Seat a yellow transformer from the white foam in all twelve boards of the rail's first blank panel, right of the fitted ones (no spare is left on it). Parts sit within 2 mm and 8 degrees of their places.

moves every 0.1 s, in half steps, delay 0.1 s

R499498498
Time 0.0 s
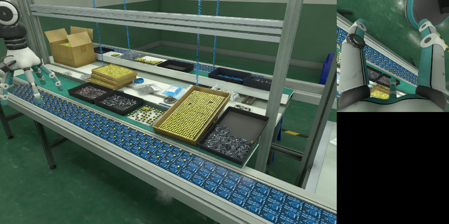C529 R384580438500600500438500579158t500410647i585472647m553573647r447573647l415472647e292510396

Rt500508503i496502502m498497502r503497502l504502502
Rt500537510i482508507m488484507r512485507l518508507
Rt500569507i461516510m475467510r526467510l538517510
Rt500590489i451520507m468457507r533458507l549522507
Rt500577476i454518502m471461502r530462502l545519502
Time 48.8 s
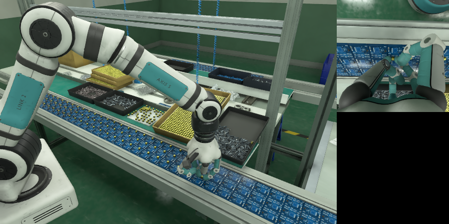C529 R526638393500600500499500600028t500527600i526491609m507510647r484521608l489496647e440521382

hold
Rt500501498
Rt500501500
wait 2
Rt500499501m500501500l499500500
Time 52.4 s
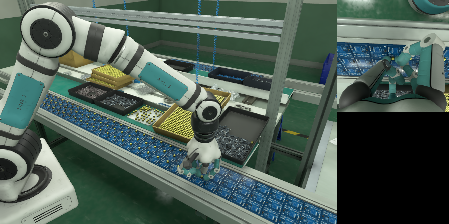C529 R526638393500600500497500600029t500528600i526491609m507511647r484521608l488496647e440521382

hold
hold
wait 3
R498498499
R496498499500504500500
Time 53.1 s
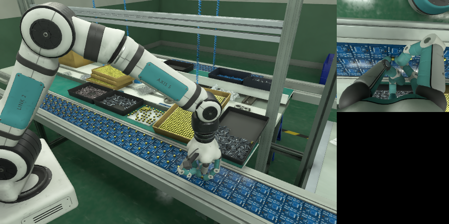C529 R526638393500600500497500600029t500528600i526491609m507510647r484521608l488496647e440521382

hold
R498498499
hold
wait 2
Rm501501500l498500500
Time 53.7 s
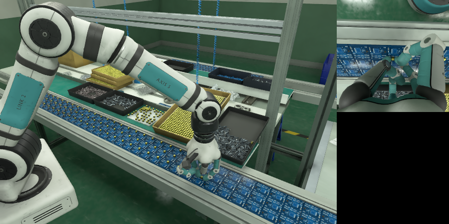C529 R525638393500600500499500600029t500528600i526491609m507510647r484521608l488496647e440520382

hold
hold
hold
hold
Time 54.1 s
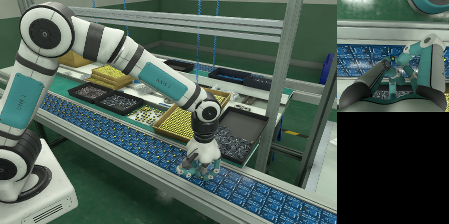C529 R525638393500600500499500600030t500528600i526491609m508511647r484521608l487496647e440520382

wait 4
R499482498
R497466503500502500500
R483452521501508498500
R468450542500514500500
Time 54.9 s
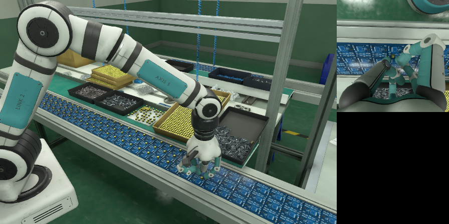C529 R525634393500600500499500600030t500528600i526491609m508511647r484521608l486496647e439520381

R450460563500518500500
R440476578500520500500
R434486586500520500500
R432492588501520502500
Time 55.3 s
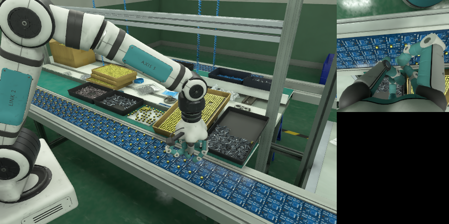C529 R516627405501600500512500599030t500528600i526491609m508511647r484521608l486496647e428515384

R432494588502520501500
R434494586502518499500
R434494586500518500500
R434496586501520502500
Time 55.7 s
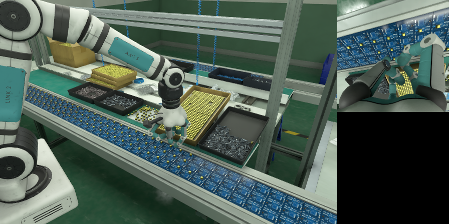C529 R501625424501600500526500597030t500528600i526491609m508511647r484521608l486496647e420513387

R436494587502520501500
R436494587502518501500
R441496590502518501500
R448496592502520501500
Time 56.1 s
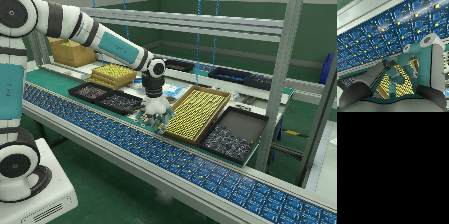C529 R487624443501600499540500592030t500528600i526491609m508511647r484521608l486496647e415512390

R458496598502520501500
R465496602500520500500
R476498606500518500500
R488500604502518501500
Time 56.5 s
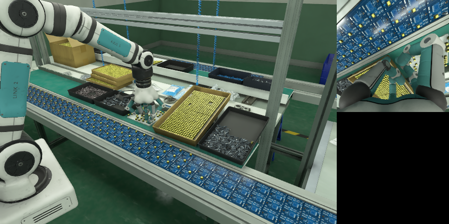C529 R477624464501600499553500585030t500528600i526491609m508511647r484521608l486496647e416514398

R494510597502520501500
R497518583502518499500
R499526550502516499500
R500528516502512499500
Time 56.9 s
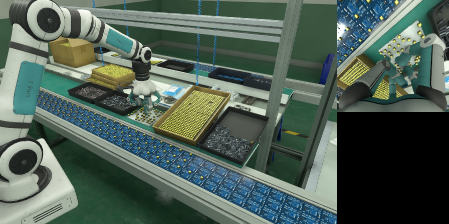C529 R474626485500600499564501577030t500528600i526491609m508511647r484521608l486496647e421519411

R499518498
R499506496
hold
hold
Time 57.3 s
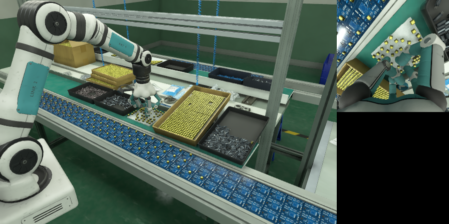C529 R474631488501600499568500573030t500528600i526491609m508511647r484521608l486496647e422521413

hold
hold
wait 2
R499484496
R499472498500504500500
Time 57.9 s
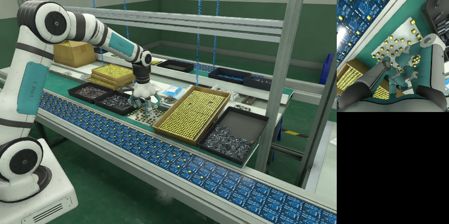C529 R474630488501600500568500573030t500528600i526491609m508511647r484521608l486496647e422521413

R498472501502516499500
R496482501500528500500
R493486504500534500500
R489488507500534500500
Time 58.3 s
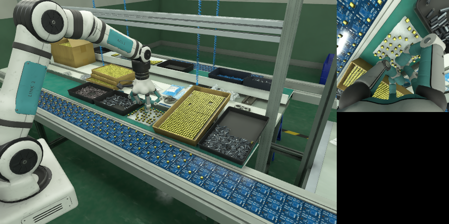C529 R474626488501600500576500565030t500528600i526491609m508511647r484521608l486496647e421520412

R487490507500536500500
R488492509500536500500
R486494510502536499500
R484496510502534499500
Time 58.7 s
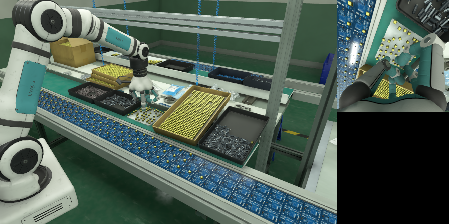C529 R471624490501600499590500543030t500528600i526491609m508511647r484521608l486496647e420520412

R484498510501534502500
R485498512501536502500
R484500510500536500500
R484500508500536500500
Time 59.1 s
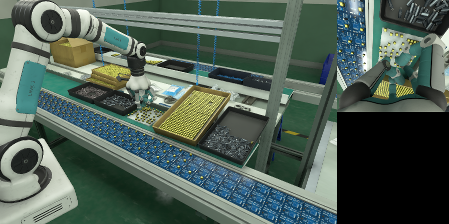C529 R468624493500600500598500518030t500528600i526491609m508511647r484521608l486496647e419520413

R486502508500536500500
R486502510500534500500
R488504509500534500500
R491508506502536499500
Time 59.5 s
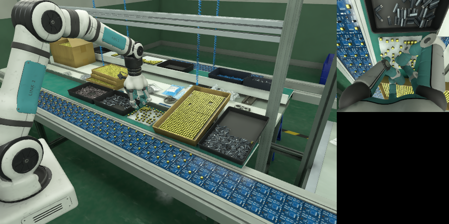C529 R465625495500600499600500492030t500528600i526491609m508511647r484521608l486496647e418521415

R495510503502536499500
R496510501500536500500
R498508501500536500500
R499508498500534500500
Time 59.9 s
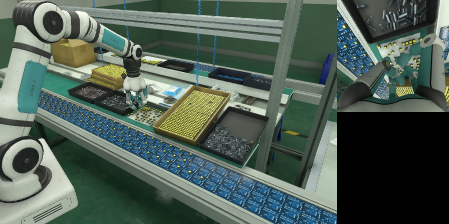C529 R464627497500600499594500466030t500528600i526491609m508511647r484521608l486496647e419521416

R501508498500534500500
R501508498500534500500
R501508498502528499500
R499508498502520499500
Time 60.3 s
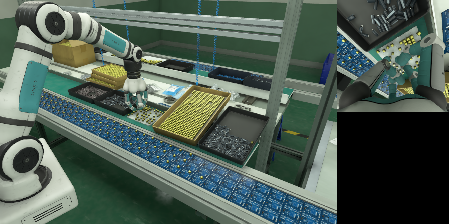C529 R464629497500600499582499443030t500528600i526491609m508511647r484521608l486496647e419522417

R499504498500510500500
R499500498500504500500
hold
hold
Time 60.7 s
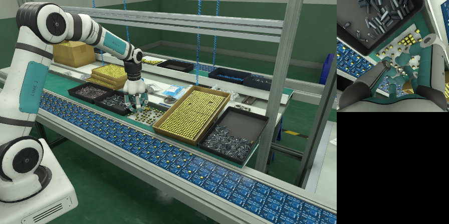C529 R464631497500600499576500435030t500528600i526491609m508511647r484521608l486496647e419522417

hold
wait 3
R499504496
R499510496
R499514498
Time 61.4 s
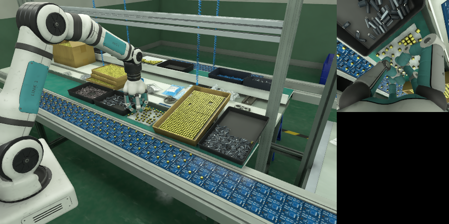C529 R464631497500600500576500435030t500528600i526491609m508511647r484521608l486496647e419522417

R501514498
R499510498
R499506498
hold
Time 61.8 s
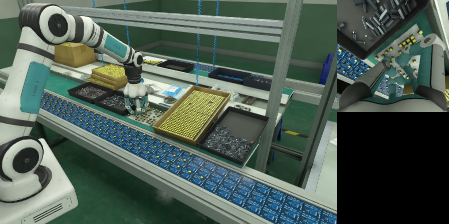C529 R464634497500600499576500435030t500528600i526491609m508511647r484521608l486496647e420523418

hold
hold
hold
hold
Rm499499500l502500500
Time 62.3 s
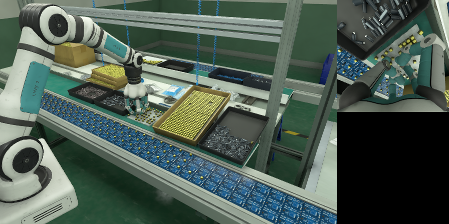C529 R464635497500600500576500435030t500528600i526491609m508511647r484521608l486496647e420523418

hold
hold
hold
hold
hold
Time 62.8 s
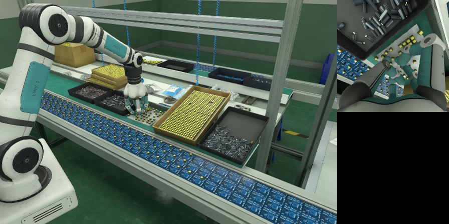C529 R464635497500600500576500435029t500528600i526491609m507510647r484521608l488496647e420523418

hold
hold
hold
R499492498
R499486498
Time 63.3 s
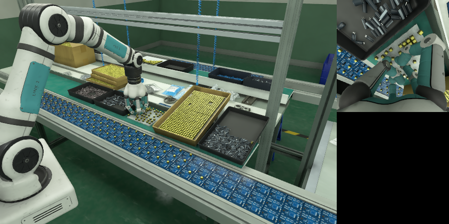C529 R464635497500600500576500435029t500528600i526491609m507510647r484521608l488496647e420523418

R499476498
R499470496
R499468496
R501474498
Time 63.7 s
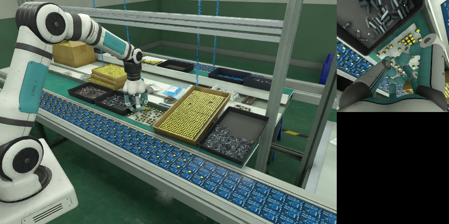C529 R464630497500600500576500435029t500528600i526491609m507510647r484521608l488496647e419522417

R501484498
hold
hold
hold
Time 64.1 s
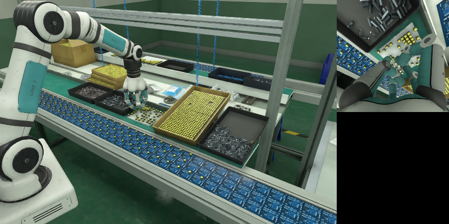C529 R464627497500600500576500435029t500528600i526491609m507510647r484521608l488496647e419521416

hold
R501488489500494500500
R506480476500488500500
R515480446500486500500
R524488417500486500500
R529494399500486500500
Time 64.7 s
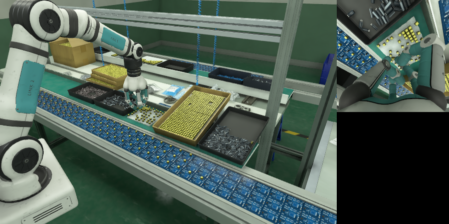C529 R466625491500600499580500441029t500528600i526491609m507510647r484521608l488496647e418519412

R534498392500484500500
R538498393500484500500
R542498394500484500500
R547500397498486501500
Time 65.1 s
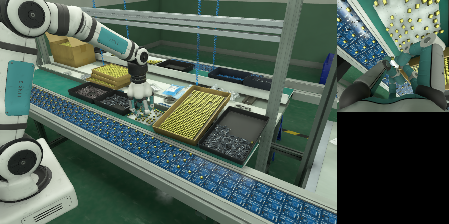C529 R473624470500600500587500450029t500528600i526491609m507510647r484521608l488496647e416514399

R552500399498486501500
R557502402498484499500
R564500405499484498500
R566502406500486500500
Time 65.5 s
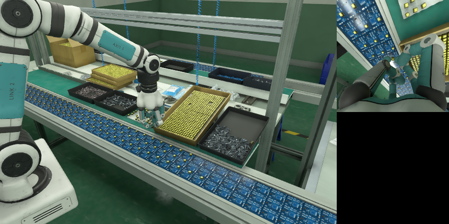C529 R485624449500600500592500460029t500528600i526491609m507510647r484521608l488496647e416512392

R569502407498486501500
R569502409498484499500
R570502411499484498500
R570502411499486498500
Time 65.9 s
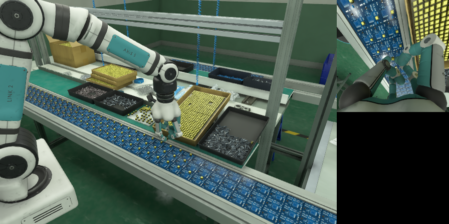C529 R500625429500600500596500471029t500528600i526491609m507510647r484521608l488496647e421513388

R569502409498486499500
R569502409498484499500
R570502411499484498500
R570504411499486498500
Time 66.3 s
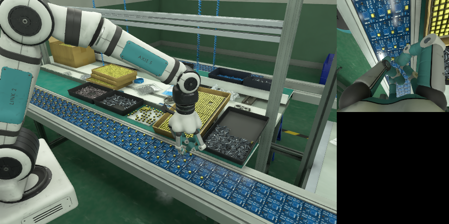C529 R515626411500600500598500482029t500528600i526491609m507510647r484521608l488496647e429515385

R566508412500486500500
R562520420500484500500
R552530430498486499500
R531536459498488499500
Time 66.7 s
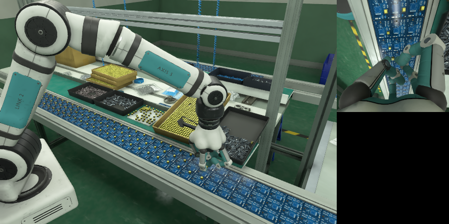C529 R530628393499600501600501493029t500528600i526491609m507510647r484521608l488496647e440520381

R509534485499490498500
R498526501
R496518501
R498512501
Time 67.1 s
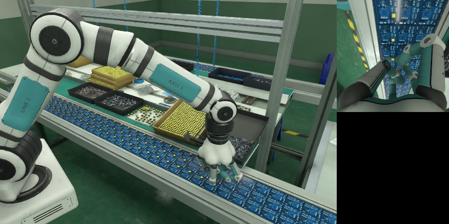C529 R534636388500600500600500500029t500528600i526491609m507510647r484521608l488496647e445524380

R498506501
R498502501
hold
hold
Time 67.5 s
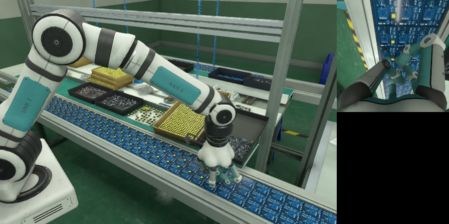C529 R534638388500600500600500500029t500528600i526491609m507510647r484521608l488496647e446524380

hold
hold
hold
hold
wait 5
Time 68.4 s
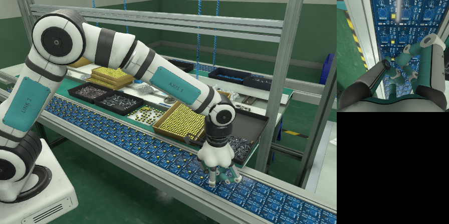C529 R534638388500600500600500500029t500528600i526491609m507510647r484521608l488496647e446524380

R498498501500502500500
R498498499500504500500
R499498498500504500500
hold
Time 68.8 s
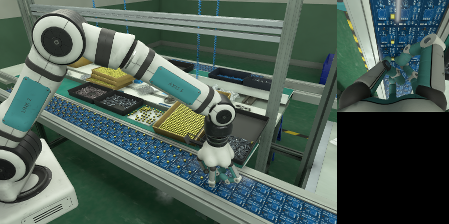C529 R534638388500600500600500498029t500528600i526491609m507510647r484521608l488496647e446524380

hold
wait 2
R498498501500498500500
R498498501500496500500
R498498499500496500500
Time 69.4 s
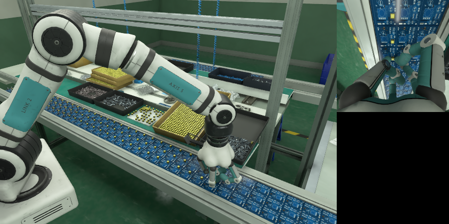C529 R534638388500600500600500499029t500528600i526491609m507510647r484521608l488496647e446524380

hold
hold
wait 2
Rm501501500l498500500
hold
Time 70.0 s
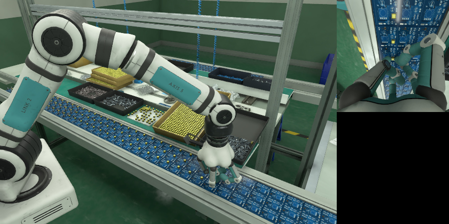C529 R534638388500600500600500500029t500528600i526491609m507510647r484521608l488496647e446524380

hold
hold
hold
hold
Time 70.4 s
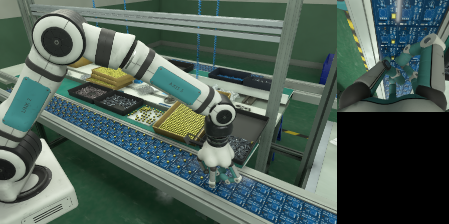C529 R534638388500600500600500500030t500528600i526491609m508511647r484521608l487496647e446524380

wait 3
R498482501
R495466503
R481452522
R464448545
